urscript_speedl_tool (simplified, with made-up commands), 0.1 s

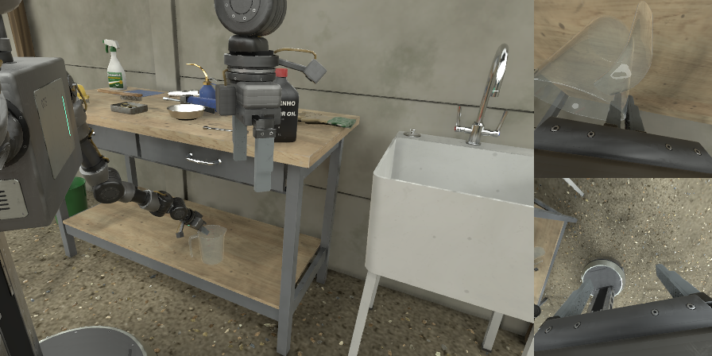R -19 173 453, 0 100 0, 31 0 -95, 110. L -258 836 1329, 45 78 42, -76 8 65, 8. Camera 1215, 1 39 92, 100 -3 0

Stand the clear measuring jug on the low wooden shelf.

right: speedl(in_tool([0.000, 0.000, 0.000, 0.00, 0.00, 0.00]), a=5)
right: rq_move(0)
left: speedl(in_tool([0.015, 0.002, 0.024, 0.00, 0.00, 0.00]), a=5)
left: rq_move(254)
